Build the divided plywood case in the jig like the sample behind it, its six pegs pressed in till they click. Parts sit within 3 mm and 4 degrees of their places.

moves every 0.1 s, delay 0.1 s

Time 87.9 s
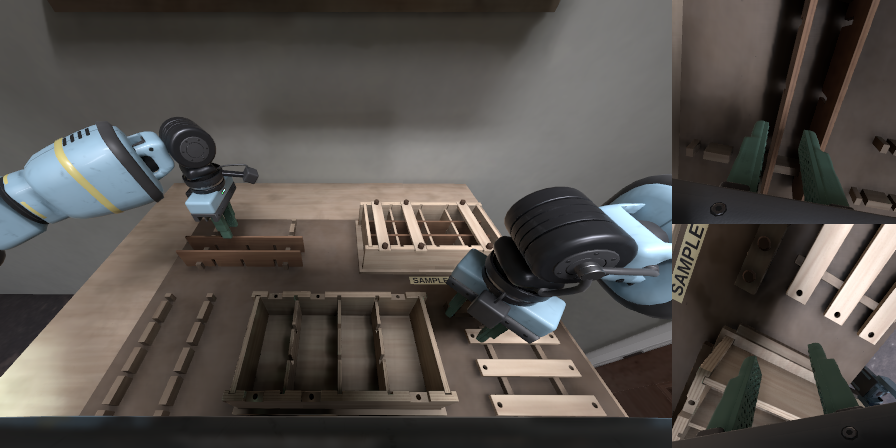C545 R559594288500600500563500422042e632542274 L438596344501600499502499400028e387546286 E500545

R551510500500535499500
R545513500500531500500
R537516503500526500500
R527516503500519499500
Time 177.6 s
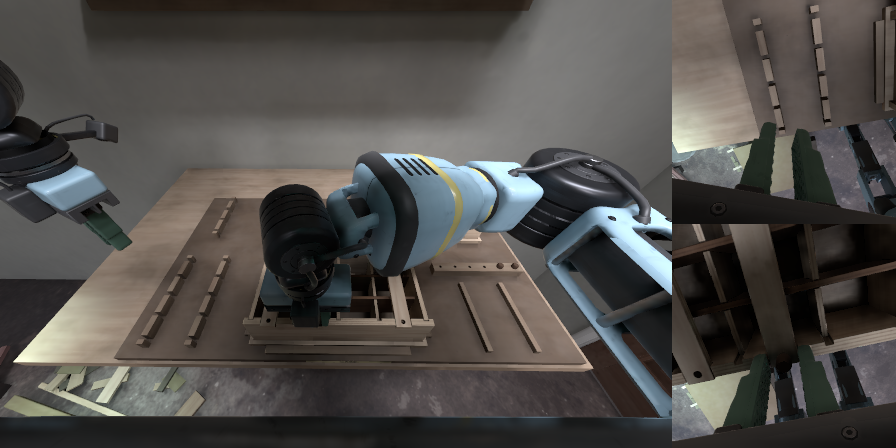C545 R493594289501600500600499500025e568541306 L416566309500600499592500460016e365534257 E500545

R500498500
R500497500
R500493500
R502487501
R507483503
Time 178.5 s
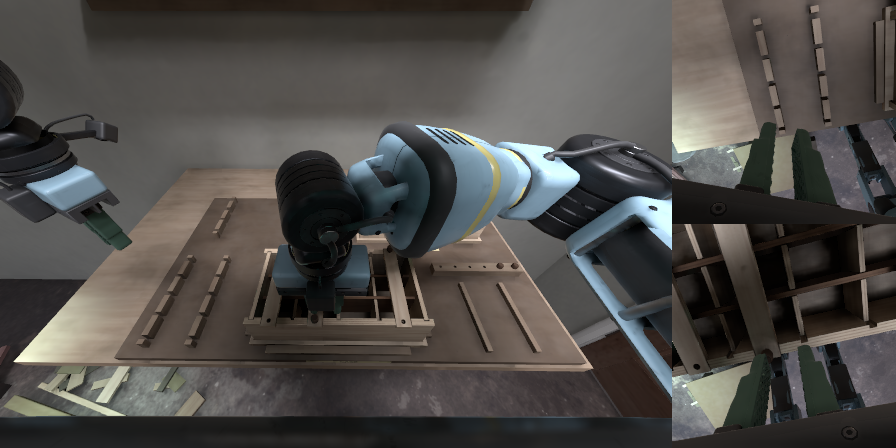C545 R500586292501600500600499500025e576537305 L416566309500600499592500460016e365534257 E500545

R547505517
R549508518
R549508518e549504480
R549508518
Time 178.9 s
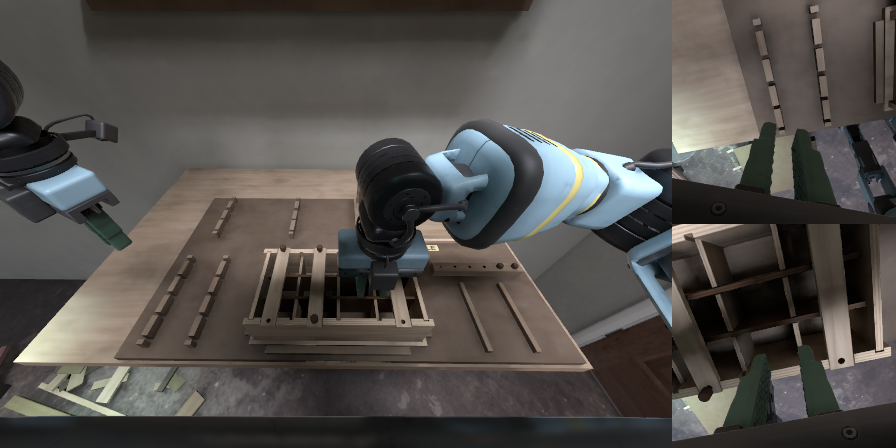C545 R520587299500600500600500500025e596539300 L416566309500600499592500460016e365534257 E500545

R550508518
R550509518
R549508518
R549508518
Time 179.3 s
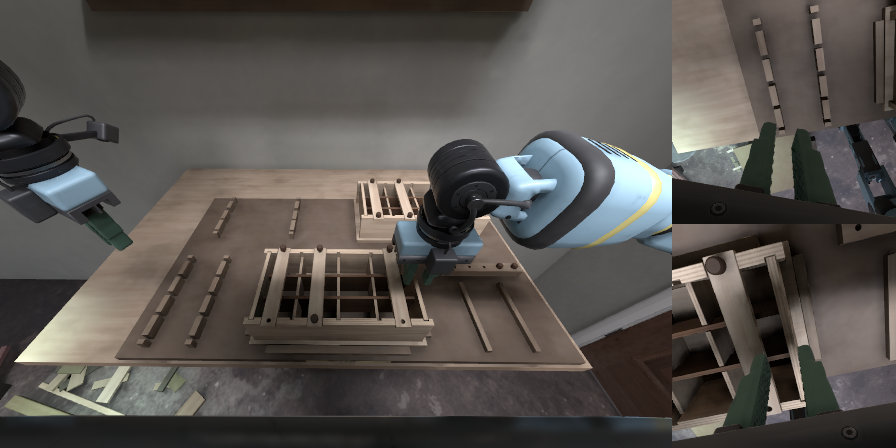C545 R542591307500600500600500500025e616542289 L416566309500600499592500460016e365534257 E500545

R549507518
R549508518e525501473
R549508518e522500474
R549507518e518501476
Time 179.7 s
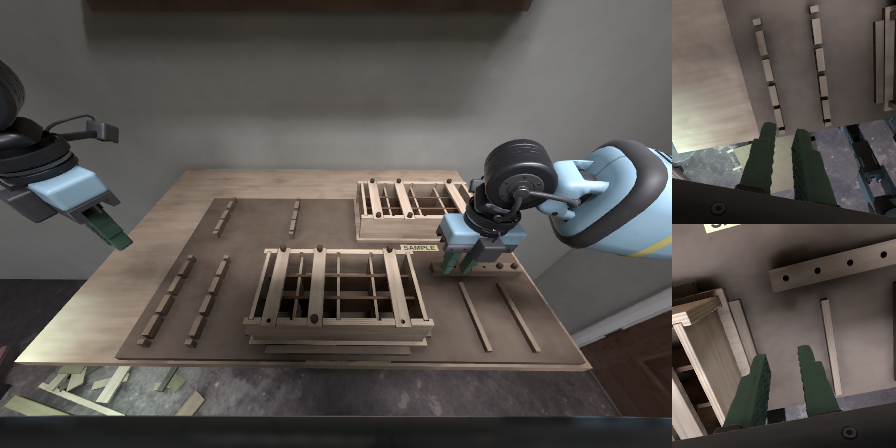C545 R560594314501600500600499500025e629544277 L416566309500600499592500460016e365534257 E500545

R549508518e516502477
R548509517
R545511516
R538511514
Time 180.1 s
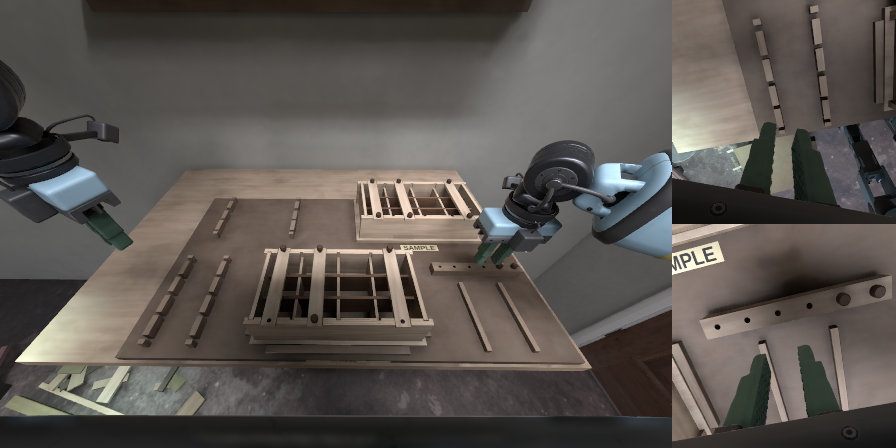C545 R585598323501600500600499500025e637545267 L416566309500600500592500460016e365534257 E500545

R530510511
R520509507
R511508504
R504506502
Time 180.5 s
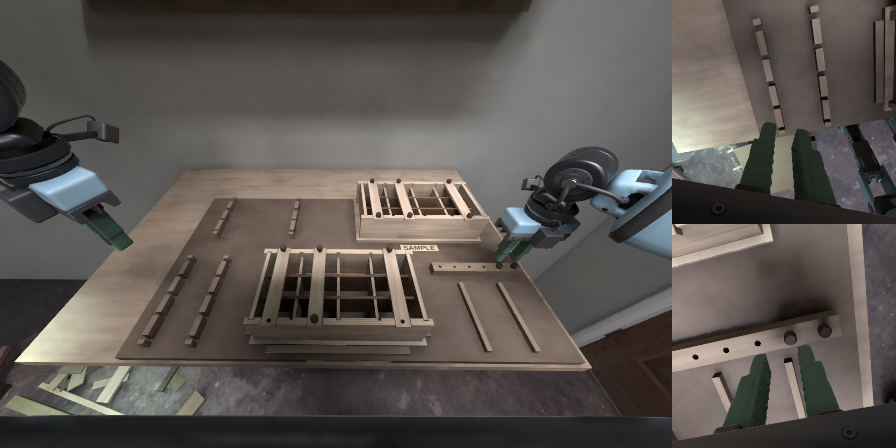C545 R598603328501600500600499500025e639547263 L416566309500600499592500460016e365534257 E500545

R501502501
hold
hold
hold
R500504500
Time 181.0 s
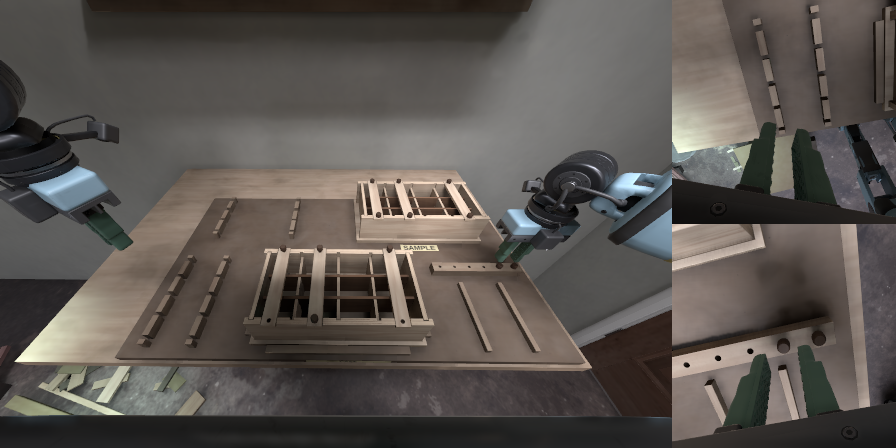C545 R599604329501600500600499500025e639547263 L416566309500600499592500460016e365534257 E500545

R500508500
R499513500
R499515500
R500513500
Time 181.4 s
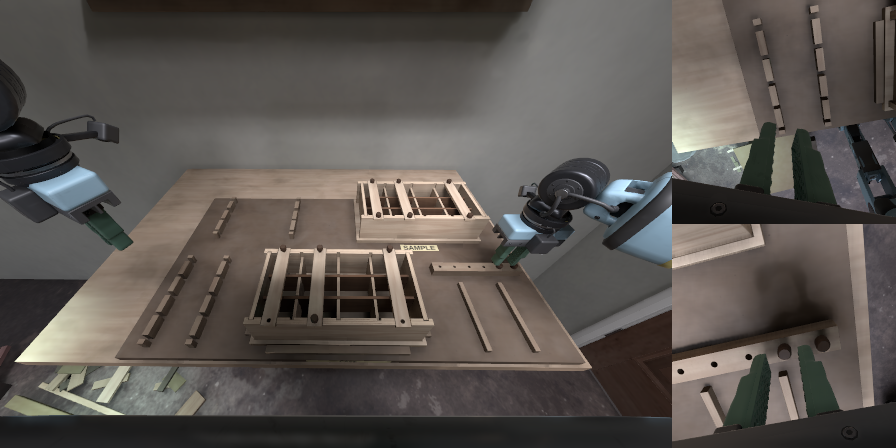C545 R599608329501600500600499500025e639548263 L416566309500600499592500460016e365534257 E500545

R501509500
R500505500
hold
R500500500
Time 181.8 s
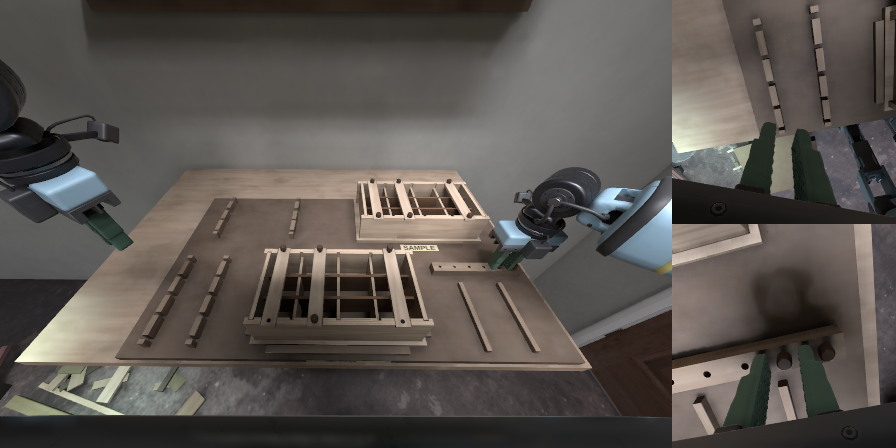C545 R599612329501600500600499500025e639549263 L416566309500600499592500460016e365534257 E500545

hold
hold
R500500500500500500475
hold
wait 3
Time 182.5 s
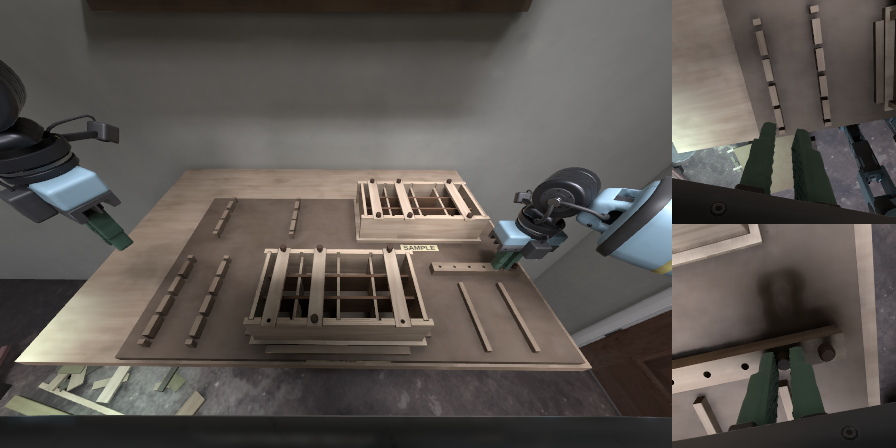C545 R599612329501600500600499500012e639549263 L416566309500600499592500460016e365534257 E500545

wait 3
R500494500
R500488500
R499479499
R496472498
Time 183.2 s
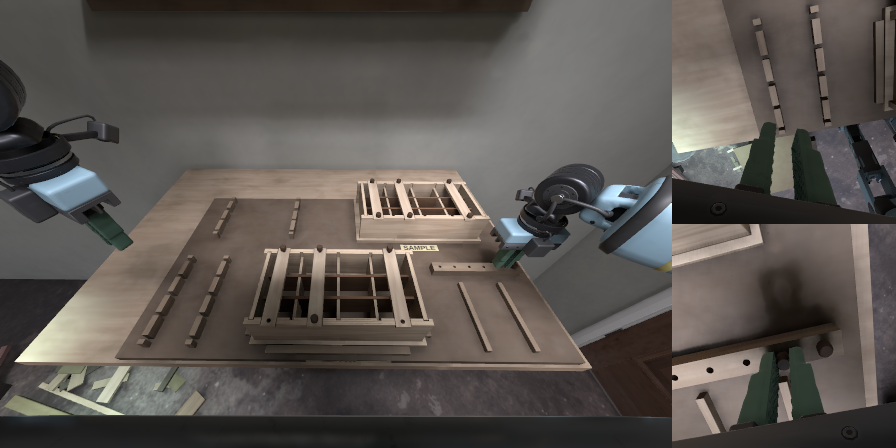C545 R599609329501600500600499500011e639549263 L416566309500600499592500460016e365534257 E500545

R489469494e501488500
R481470489
R472477484499500500500
R464484480
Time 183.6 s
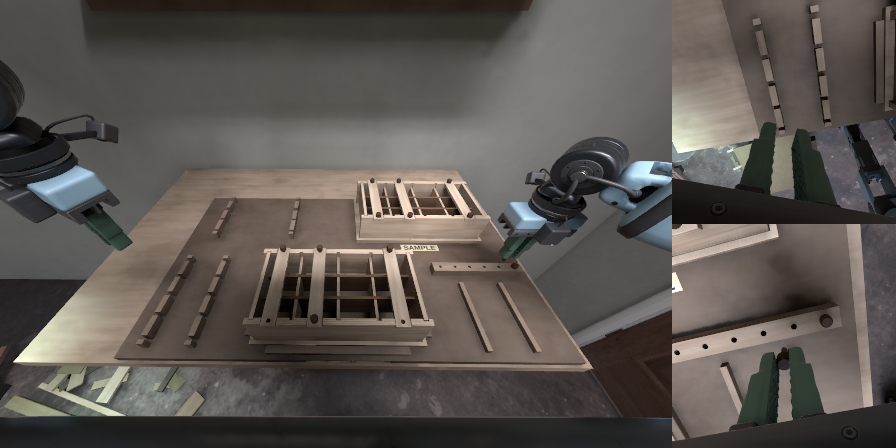C545 R595596326501600500600499500011e639544263 L416566309500600499592500460016e365534257 E500545

R458490477
R455493475
R454495474
R454495474e487494519
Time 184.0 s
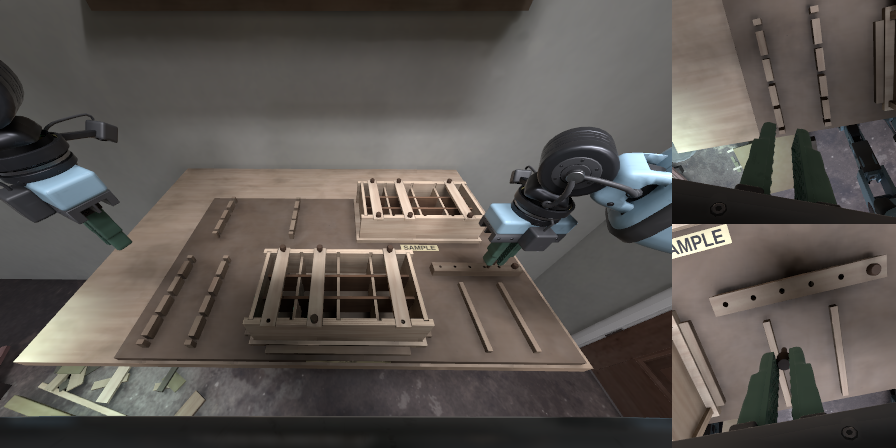C545 R577591316501600500600499500011e636543268 L416566309500600499592500460016e365534257 E500545

R454494474
R454494474
R453495475500500501500
R454495475
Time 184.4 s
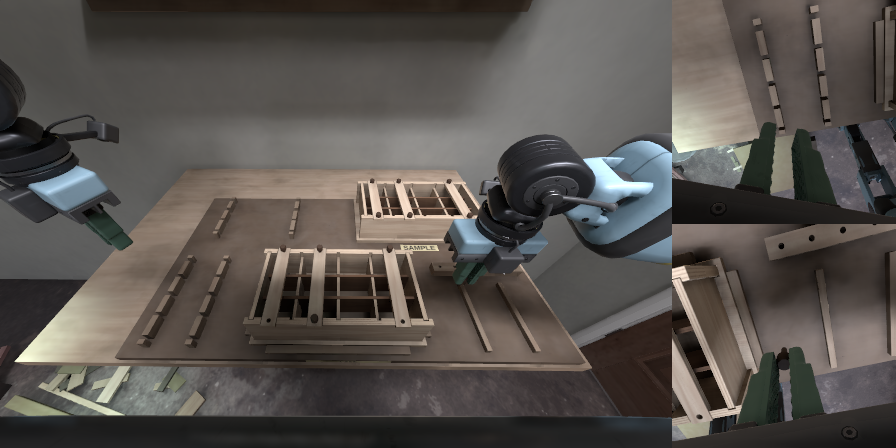C545 R557589304501600500600499500011e628541278 L416566309500600499592500460016e365534257 E500545

R456496476e468493529
R460498478e467493526
R468501482e470498521
R476504487e478499515
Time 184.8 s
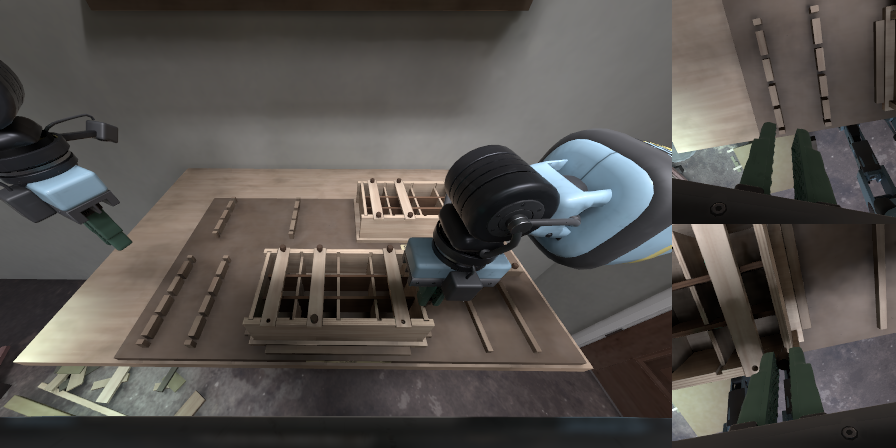C545 R538587293501600500600499500011e615538290 L416566309500600499592500460016e365534257 E500545

R486506492
R494504496
R498503498
hold
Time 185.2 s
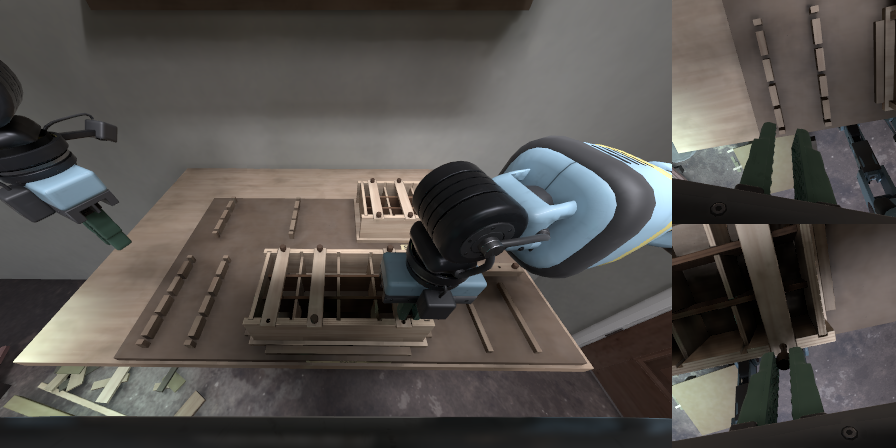C545 R531588289500600500600500500011e608538294 L416565309500600499592500460016e365534257 E500545

hold
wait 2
R500502500
R500503500
R500505500
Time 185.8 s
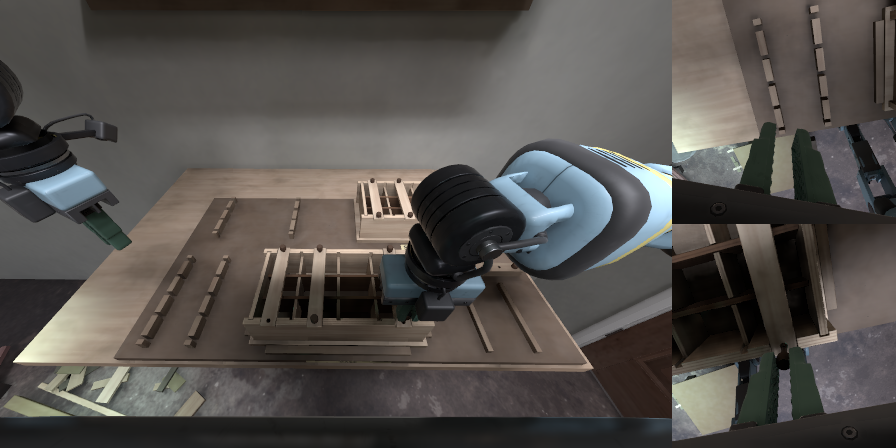C545 R531589289500600500600500500011e608539294 L416565309500600499592500460016e365534257 E500545

R500506500
R500508500
R501508500
R501508500
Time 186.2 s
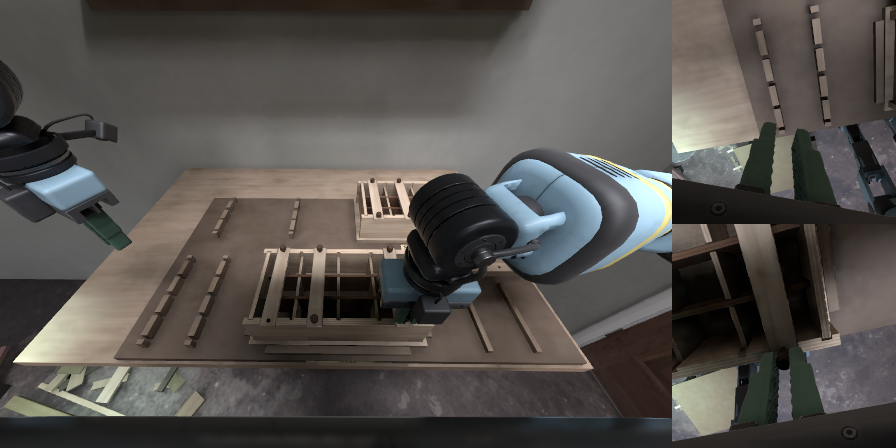C545 R531591289500600500600500500012e608540295 L416565309500600499592500460016e365534257 E500545

R500509500
R500506500
R500504500
hold
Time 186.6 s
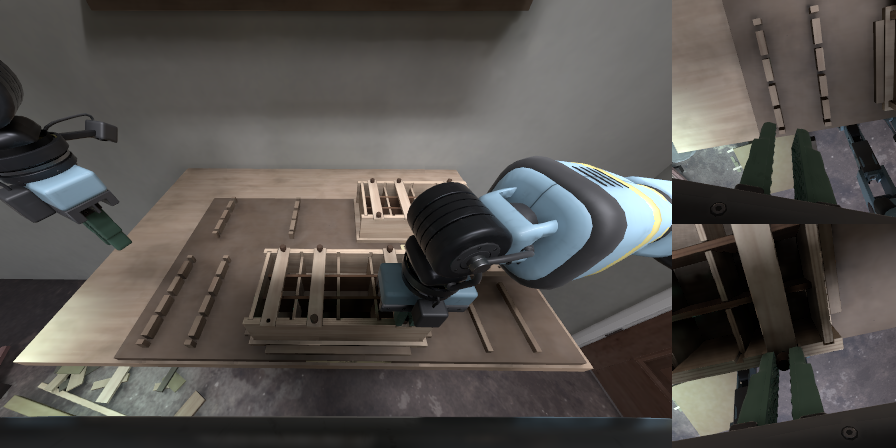C545 R531593289500600500600500500011e608542295 L416565309500600499592500460016e365534257 E500545

hold
R500503500500500500514
hold
hold
hold
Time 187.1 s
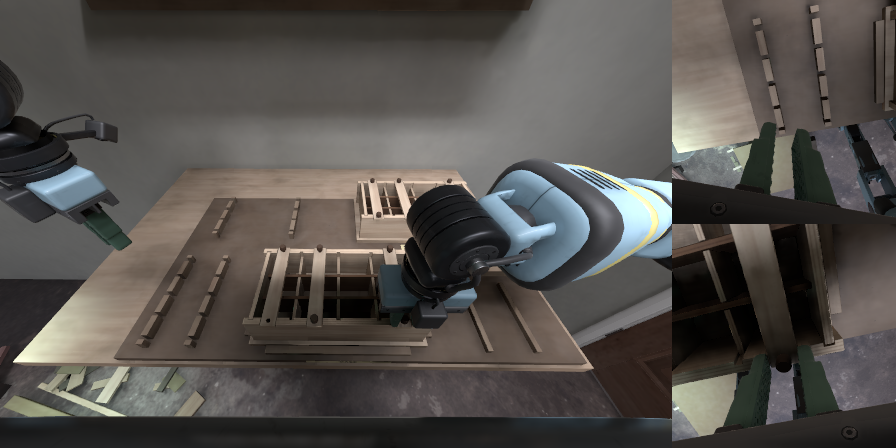C545 R531594289500600500600500500026e608542294 L416565309500600499592500460016e365534257 E500545

R500499500
R500497500
R501492501
R503486502
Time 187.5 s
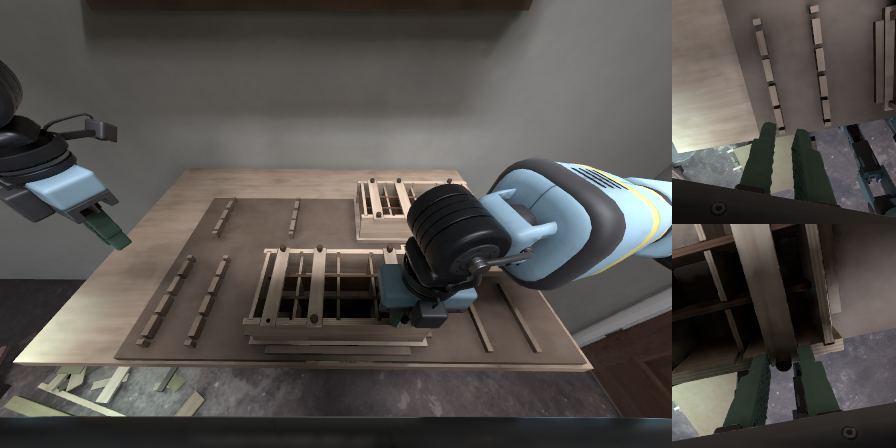C545 R531593289500600500600500500026e608542294 L416565309500600499592500460016e365534257 E500545

R509483504
R517484508
R526490513
R536498518
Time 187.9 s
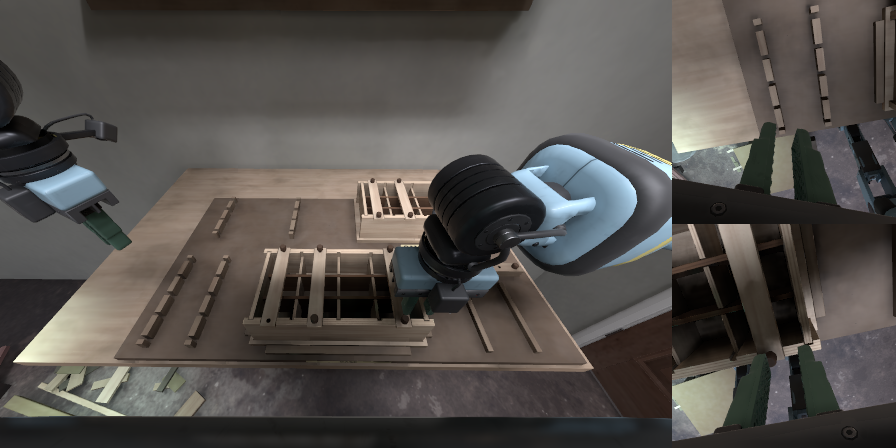C545 R536586292500600501600500500026e612539292 L416565309500600499592500460016e365534257 E500545

R543506521e535504470
R546511523
R548512523
R548513523
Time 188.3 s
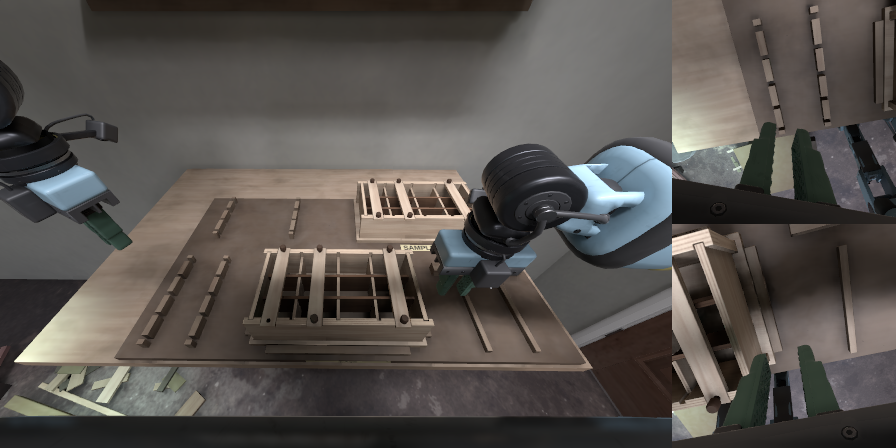C545 R555590302500600500600500500026e626541280 L416566309500600499592500460016e365534257 E500545

R548513524500500499500
R548513524
R547513524
R547512524
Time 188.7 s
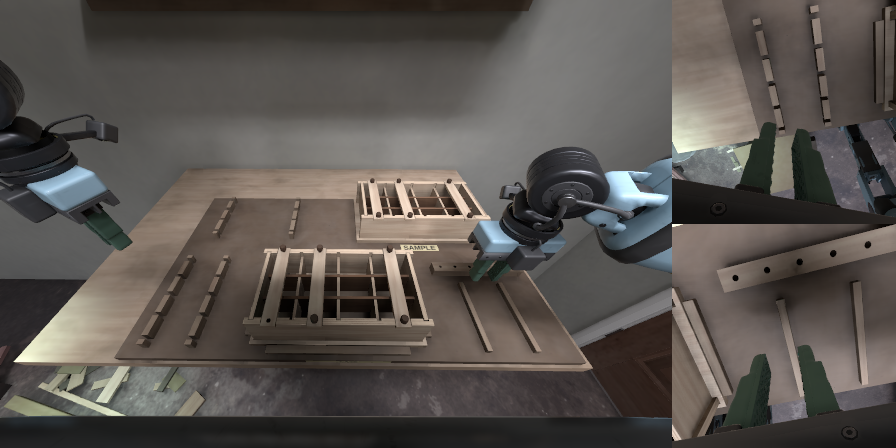C545 R576595312501600500600499500026e636544267 L416566309500600499592500460016e365534257 E500545

R548512524e508500485
R547512524e506499489
R543511522
R537510519
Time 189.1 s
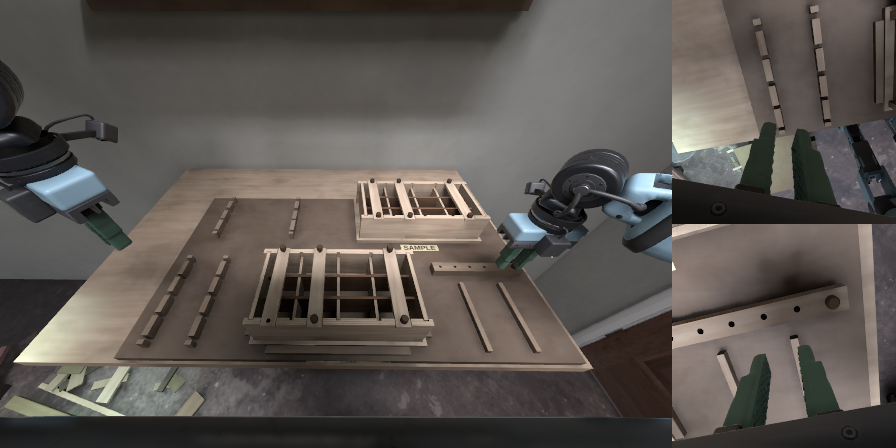C545 R597601323501600499600499500026e640545260 L416566309500600499592500460016e365534256 E500545

R528507514
R518505509
R510502505
hold
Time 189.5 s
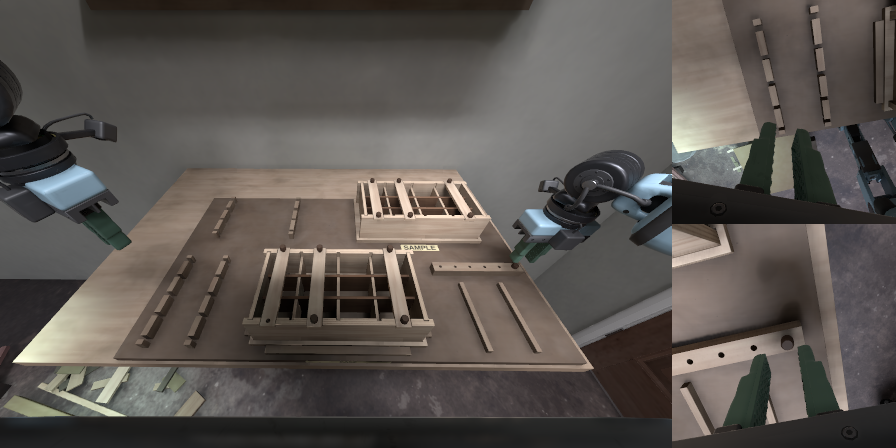C545 R608604328501600500600499500026e641546259 L416565309500600499592500460016e365534257 E500545

hold
hold
hold
R500504500
R500508500
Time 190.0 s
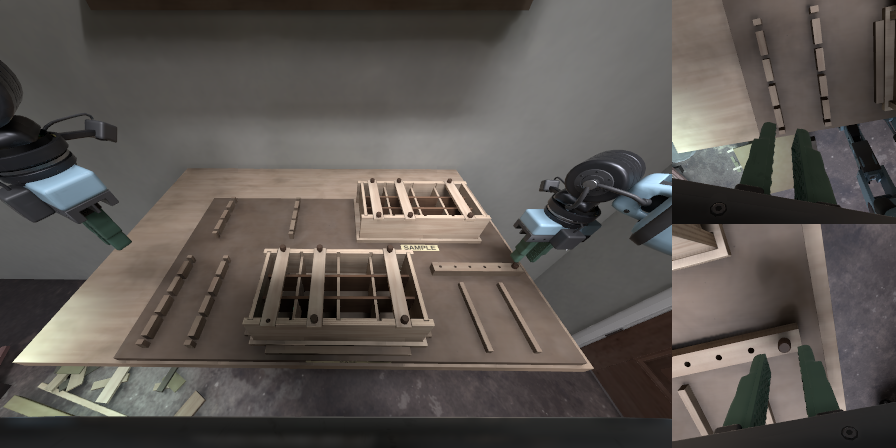C545 R608604329501600500600499500026e641546259 L416565309500600499592500460016e365534257 E500545

R500513500
R500515501
R500514500
R500509500
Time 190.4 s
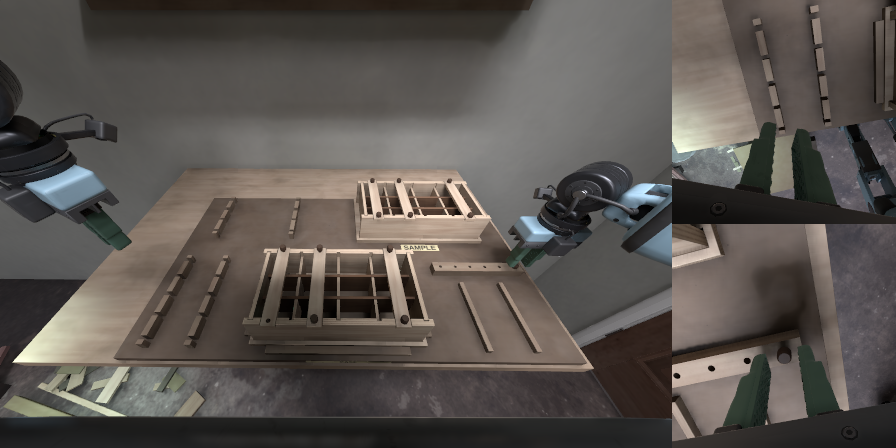C545 R608609329501600500600499500026e641547259 L416565309500600499592500460016e365534257 E500545

R500504500
hold
hold
R500500500500500500475
hold
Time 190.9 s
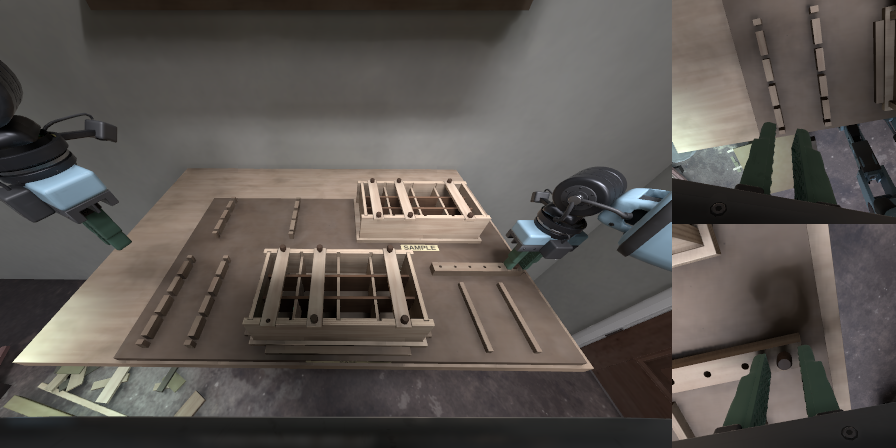C545 R608611329501600500600499500026e641548259 L416565309500600499592500460016e365534257 E500545

hold
hold
hold
hold
R500495500
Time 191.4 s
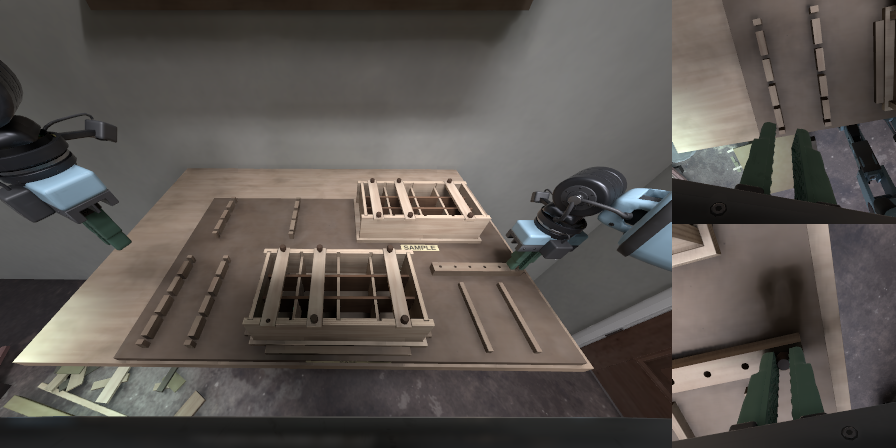C545 R608611329501600500600499500011e641548259 L416565309500600499592500460016e365534257 E500545

R500487500
R499477499
R498469499
R492464497
